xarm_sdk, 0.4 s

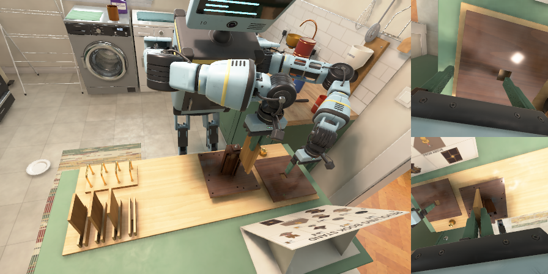R 518 15 302, 0 0 -100, -1 -100 0, 7. L 497 329 72, 0 0 -100, -1 -100 0, 104. Base. Camera 880 -309 749, -66 27 -70, 25 96 13
right.set_servo_cartesian([518.4, 15.0, 302.1, -180.0, 0.1, -0.3])
right.set_gripper_position(57)
left.set_servo_cartesian([496.6, 328.6, 71.6, 179.9, 0.0, -0.3])
left.set_gripper_position(803)
base.move(0.0, 0.0, 0.0)

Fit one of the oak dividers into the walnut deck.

right.set_servo_cartesian([518.9, 15.0, 285.7, -180.0, 0.2, -0.4])
right.set_gripper_position(0)
left.set_servo_cartesian([496.6, 328.6, 71.7, 179.9, 0.0, -0.3])
